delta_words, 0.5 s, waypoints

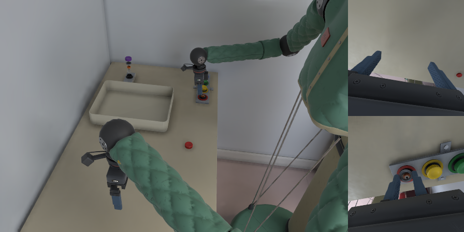R 185 947 1311, 14 99 -2, 12 0 99, 29. L -114 727 516, 0 100 0, 12 0 99, 110. Base. Camera 1803, 3 65 76, 100 -4 0

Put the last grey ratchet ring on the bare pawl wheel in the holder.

R right 10 down 6 near 2 close 13 L right 0 B500500500
